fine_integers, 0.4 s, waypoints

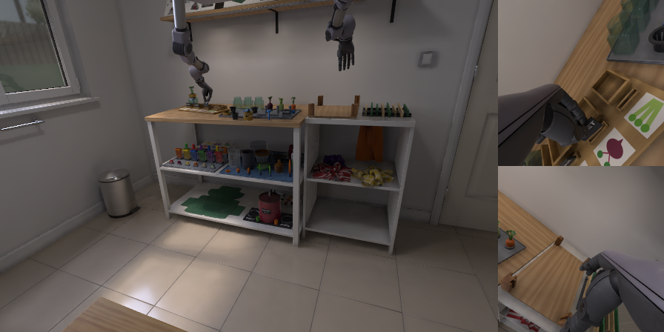R 354 -517 1130, 0 0 -100, 100 0 0, 96, tips 15 -12 123, 26 105 124, 5 106 125, -16 106 122, -40 102 103. L 468 416 939, -9 20 -98, -90 40 16, 0, tips 15 -40 124, 21 -55 126, 5 -53 125, -12 -43 56, -28 -39 51. Base. Camera -1232 -658 1206, 85 38 -37, 39 -92 -6
35389,-51706,113026,-22204,-22215,-4,9600,1501,-1204,12307,2592,10541,12444,500,10632,12533,-1610,10617,12175,-3972,10201,10319,46778,41643,93860,-16681,25990,3360,0,1477,-4000,12417,2107,-5454,12556,500,-5348,12508,-1173,-4250,5630,-2760,-3947,5082,0,0,0

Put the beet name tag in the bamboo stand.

35398,-51704,113032,-22204,-22217,3,9600,1499,-1201,12307,2592,10539,12445,500,10631,12533,-1610,10615,12175,-3972,10200,10320,46789,41549,93367,-16634,25869,3376,0,1651,-5429,11917,2008,-4521,12187,500,-4745,12238,-1162,-4254,5622,-2727,-3915,5159,-2,-10,0
